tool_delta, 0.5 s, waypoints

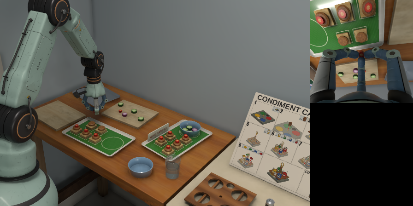R -241 788 1355, 1 100 1, -22 -1 98, 9, tips 0 -15 132, 13 8 132, -6 4 131. Base. Camera 1663, 1 48 88, 100 -3 0

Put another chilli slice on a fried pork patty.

R521486508500501500491t500504497i494496496m504498497 B500500500
